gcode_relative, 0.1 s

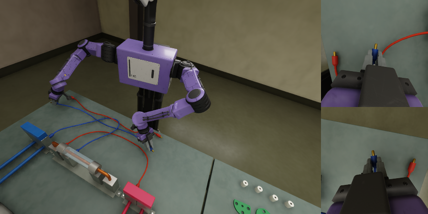R 281 -612 67, 8 -44 -90, -98 -18 0, 16. L 412 153 67, 22 39 -89, 88 -48 0, 16. Base. Camera 867 244 876, -71 -10 -70, -25 96 12

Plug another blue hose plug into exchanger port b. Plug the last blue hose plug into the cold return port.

T1 G91 G1 X14.1 Y1.9 Z5.8 A0.0 B0.0 C3.8 S0.0
T2 G91 G1 X14.2 Y-7.6 Z5.4 A0.0 B0.0 C-4.2 S0.0
